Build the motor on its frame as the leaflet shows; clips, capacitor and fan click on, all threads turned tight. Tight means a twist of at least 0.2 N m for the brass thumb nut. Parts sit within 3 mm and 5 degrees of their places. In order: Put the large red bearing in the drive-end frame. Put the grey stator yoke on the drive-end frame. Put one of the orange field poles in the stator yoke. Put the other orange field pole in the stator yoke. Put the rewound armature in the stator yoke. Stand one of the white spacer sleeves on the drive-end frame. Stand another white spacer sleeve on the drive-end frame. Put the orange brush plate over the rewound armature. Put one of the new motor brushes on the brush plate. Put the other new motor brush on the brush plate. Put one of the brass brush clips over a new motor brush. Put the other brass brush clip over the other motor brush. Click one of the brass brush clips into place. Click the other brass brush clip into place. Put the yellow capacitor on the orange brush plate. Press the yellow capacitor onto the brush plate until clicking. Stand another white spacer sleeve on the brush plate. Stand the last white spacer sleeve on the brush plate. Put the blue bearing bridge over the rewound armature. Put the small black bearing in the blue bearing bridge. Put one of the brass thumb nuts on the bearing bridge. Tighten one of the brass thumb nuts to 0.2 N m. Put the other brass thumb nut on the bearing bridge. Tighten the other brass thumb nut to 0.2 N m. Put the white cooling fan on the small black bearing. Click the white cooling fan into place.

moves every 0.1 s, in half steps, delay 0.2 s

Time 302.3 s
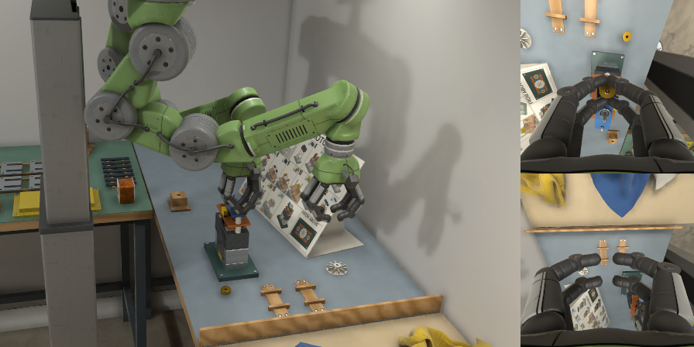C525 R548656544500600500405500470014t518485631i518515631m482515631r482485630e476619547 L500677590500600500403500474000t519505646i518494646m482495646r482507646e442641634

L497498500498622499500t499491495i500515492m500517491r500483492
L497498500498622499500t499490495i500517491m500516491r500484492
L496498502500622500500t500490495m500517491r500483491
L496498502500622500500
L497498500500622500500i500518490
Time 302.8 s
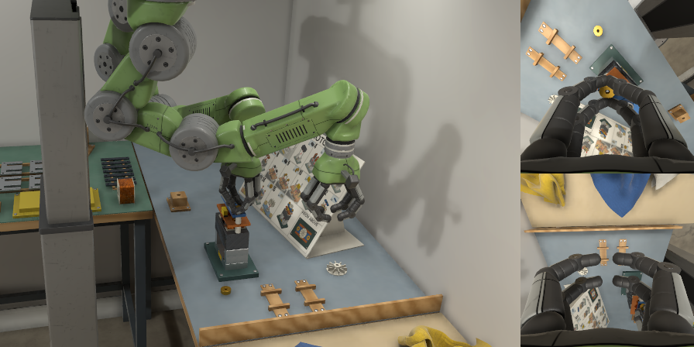C525 R548656544500600500405500470014t518485631i518515631m482515631r482485630e476619547 L500677590500600500425500566000t519503645i518495646m482498645r482505645e441637635

L497500500500622500500
L496498502500622500500r500482491
L498498503500622500500
L499500502500622500500
L497500500500622500500
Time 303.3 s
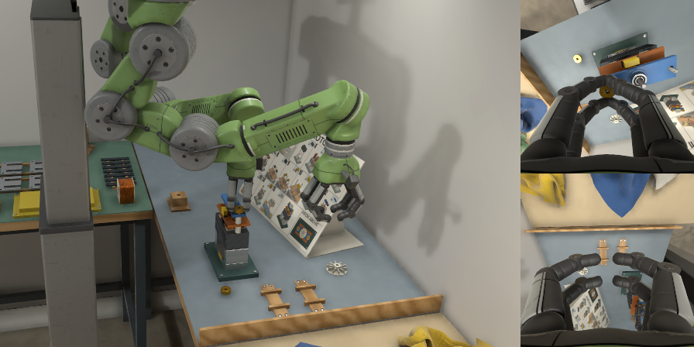C525 R548656544500600500405500470014t518485631i518515631m482515631r482485630e476619547 L500677590500600500536500593000t519502645i518495646m482498645r482506646e440632636

L496498502500622500500
L498498503500622500500t499490495
L498500503500622500500
L498500503500622500500e499492502
L499500502500622500500t499489494e500502500
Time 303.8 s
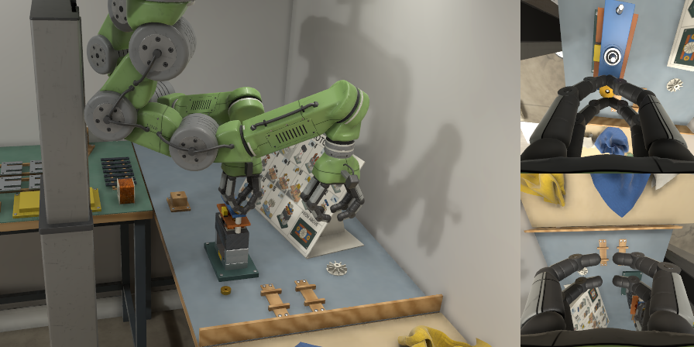C525 R548656544500600500405500470014t518485631i518515631m482515631r482485630e476619547 L500677590500600500600501509000t519503645i518494646m482499645r482507647e439627636

L499500502500620500500r500480489
L499500502498622499500e500500500
L499500502498622499500e500506500
L499498502500622500500e500504500
L499498502500622500500e500500500
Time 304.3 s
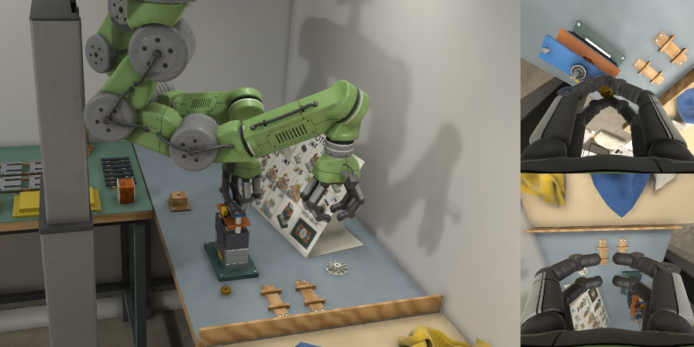C525 R548656544500600500405500470014t518485631i518515631m482515631r482485630e476620547 L500677590500600500562500421000t519502645i518494646m482500645r482508647e439627636

L499498502500624500500r500479489e500498500
L499500502500624500500t499495497i500515493m500507496r500484492e500502500
L499500502500614500500t499505500i500503498m500494501r500495497
L499500502500574500500t500513502i500493500m500485503r500503499
L499500502500522500500i500493500m500485503r500503499
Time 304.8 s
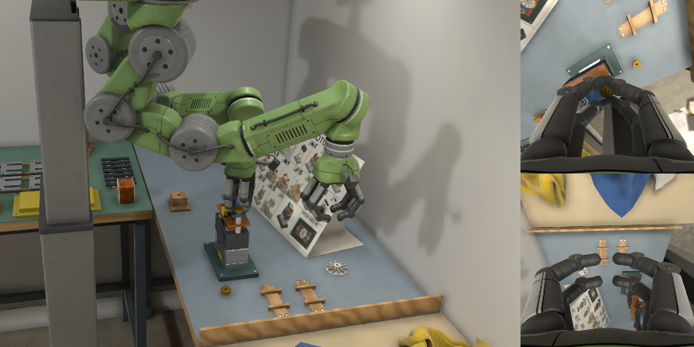C525 R548656544500600500405500470014t518485631i518515631m482515631r482485630e476620547 L500677590500600501457500410000t519501644i518493647m482501643r482511648e439626636

L497500500500462500500t500508502
L497498500498418499500m500495501r500503500
L497498500500398500500t500501500
L499498502500396500500
L497498500500396500500
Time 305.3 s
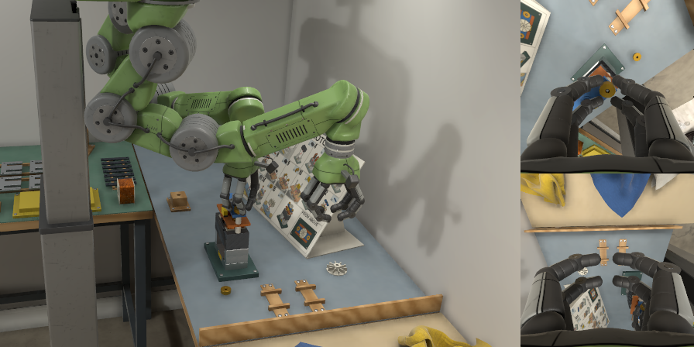C525 R548656544500600500405500470014t518485631i518515631m482515631r482485630e476619547 L500677590500600500473500404013t519515647i518486647m482486646r482514647e439628636

L497498500501394498500
L497500500500394500500
L497500500500396500500
L497500500500396500500
L497498500500394500500
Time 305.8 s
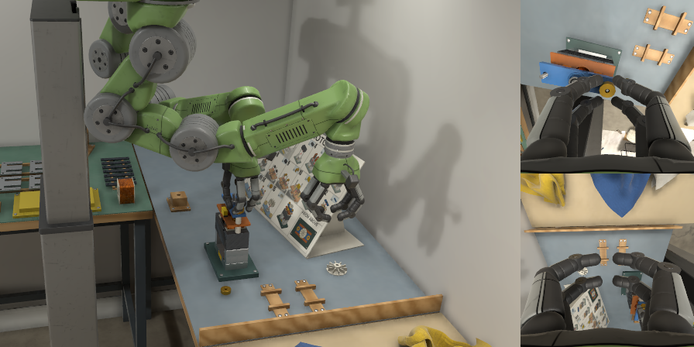C525 R548656544500600500405500470014t518485631i518515631m482515631r482485630e476619547 L500676590500600500564500423013t519515646i518486647m482486647r482514647e440633635

L497498500500394500500
L497500500500396500500t500503500i500497500m500497500r500503500e501502498
L497502500500396500500t500508500i500491500m500491500r500509500
L497502500500402500500m500492500r500508500e500502500
L497502500500438500500t500505500
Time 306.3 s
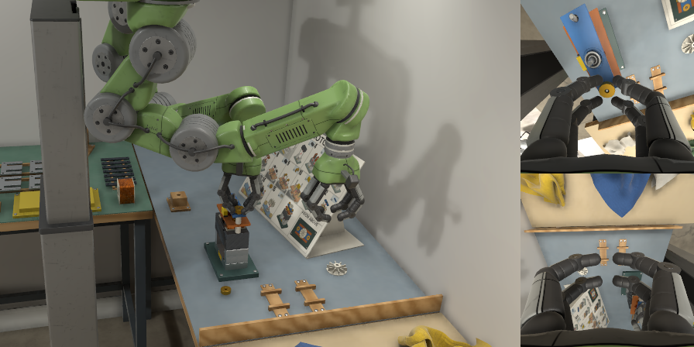C525 R548656544500600500405500470014t518485631i518515631m482515631r482485630e476619547 L500676590500600499600500508016t519516646i518484647m482484647r482516647e441636635

L497500500500476500500
hold
hold
L501498496
L503500490
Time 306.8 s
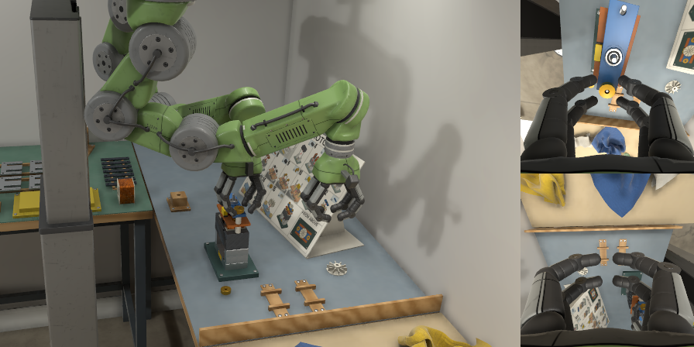C525 R548656544500600500405500470014t518485631i518515631m482515631r482485630e476619547 L500677590500600500590500544030t519523646i518477647m482477647r482523647e441637635

L504500488
L504500488
L504500488
L503500490
L500500493
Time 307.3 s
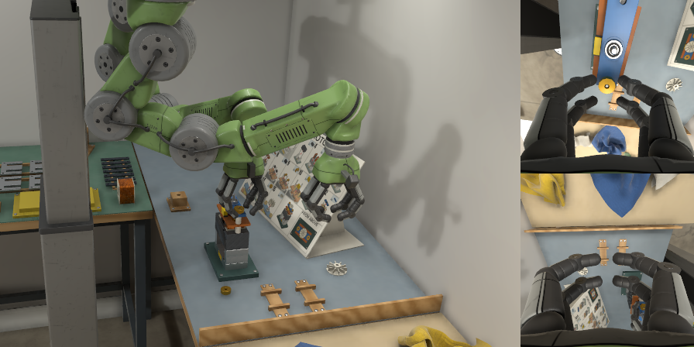C525 R548656544500600500405500470014t518485631i518515631m482515631r482485630e476619547 L501677587500600500590500544030t519523646i518477647m482477647r482523647e443637633

Lt500498500i500503500m500503500r500497500
Lt500496500i500505500m500505500r500495500
L497498500t500496500i500505500m500505500r500495500
Lt500496500i500505500m500505500r500495500
Lt500501500i500500499m500505500r500495500
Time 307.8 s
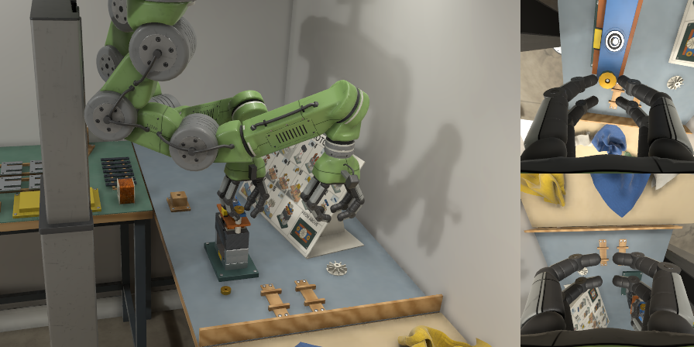C525 R548656544500600500405500470014t518485631i518515631m482515631r482485630e476619547 L502677586500600500590500544024t519520646i518480647m482480647r482520647e444637632

Lt500501500m500505500r500495500
Lm500505500r500495500
Lm500505500r500495500
Li500499501m500505500r500495500
Lm500506500r500495500
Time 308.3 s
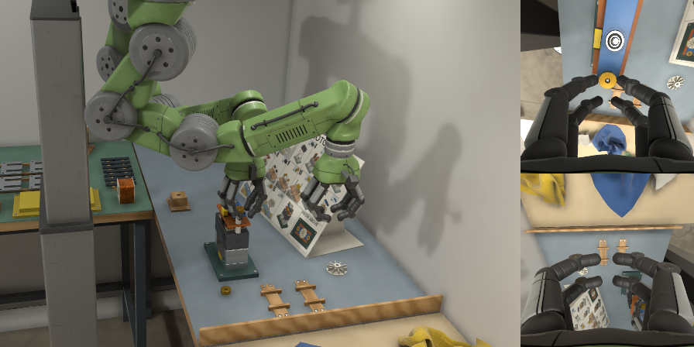C525 R548656544500600500405500470014t518485631i518515631m482515631r482485630e476619547 L502677586500600500590500544025t519521647i518480646m482487647r482513647e444637632

Lm500506500r500495500
Lt500499499i500502499m500502499r500499499
Lt500486495i500520493m500517491r500482491
Lt500498500i500503500m500503500r500497500
Lt500495499i500508498m500508497r500492497
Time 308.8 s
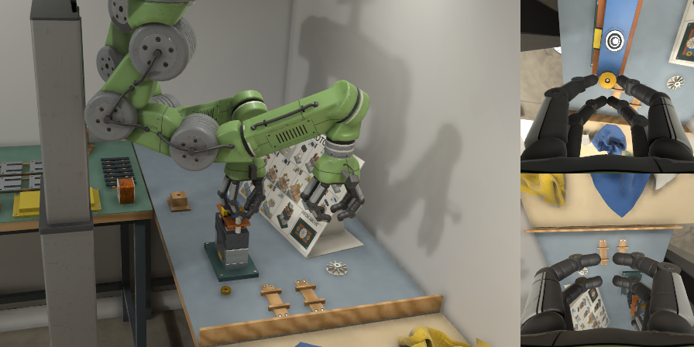C525 R548656544500600500405500470014t518485631i518515631m482515631r482485630e476619547 L502677586500600500590500544024t519520646i518480646m482494647r482507646e444637632

Lt500483493i500525489m500525485r500476486
Lt500471484i500540475m500539469r500462470
Lt500469482i500543472m500541466r500459467
L499498502500504500500t500469483m500541467
L494498501500522500500
L490498500500544500500
